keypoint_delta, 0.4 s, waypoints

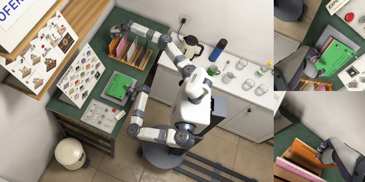R -39 1554 1292, 0 100 0, -93 0 38, 0, tips 14 40 124, 22 54 125, 5 54 125, -10 40 64, -21 39 58. L 78 1630 859, -69 31 65, -23 -95 21, 35, tips 15 -19 124, 23 -67 124, 6 -70 121, -10 -41 61, -22 -40 55. Camera 1703, 9 89 45, 100 -10 0

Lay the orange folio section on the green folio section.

R499500501t507541474i496477488m499480488r500500495l501500497 L498504500496485504503513497t500499500i502488501m498481503r500500505l500501505
